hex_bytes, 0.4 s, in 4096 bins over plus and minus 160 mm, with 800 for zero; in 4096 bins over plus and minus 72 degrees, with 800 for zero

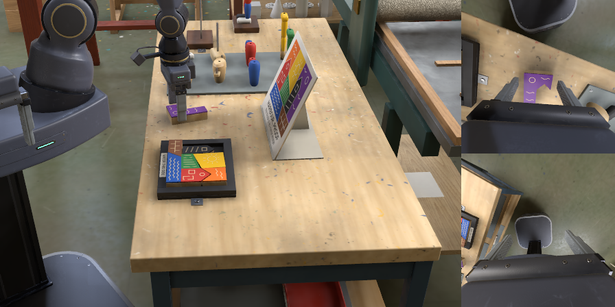R -375 515 804, 0 100 0, -79 0 -61, 110. L -131 713 1298, 0 100 0, -31 0 95, 81. Base. Camera 743, 0 55 84, 100 0 0

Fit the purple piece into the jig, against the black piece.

8008008008008008000008057FB7F17FE8037FF90C800800800
